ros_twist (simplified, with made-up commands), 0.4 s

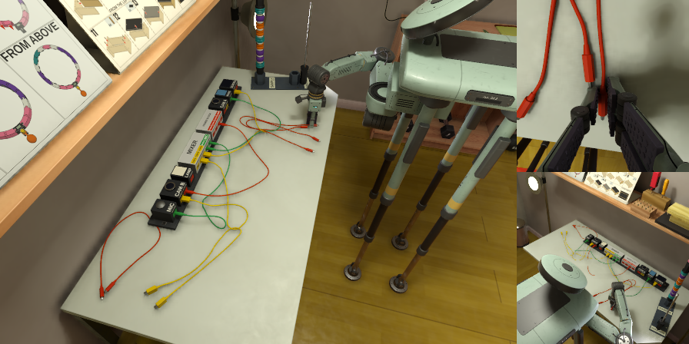R 492 -87 19, 0 1 -100, 23 -97 -1, 10. Base. Camera 353 1127 984, 21 -64 -73, -95 -31 -1

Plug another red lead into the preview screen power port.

twist: {linear: {x: 0.000, y: 0.000, z: 0.027}, angular: {x: 0.00, y: 0.00, z: 0.00}}
gripper: {position: 0.000}
cmd_vel: {linear: {x: 0.000, y: 0.000}, angular: {z: 0.000}}
